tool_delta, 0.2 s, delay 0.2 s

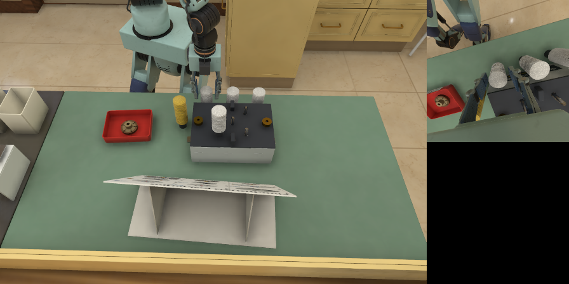R -27 761 715, 0 100 0, 100 0 -2, 58. Camera 858, 0 83 56, 100 0 0

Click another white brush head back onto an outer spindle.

R500500501500500500470
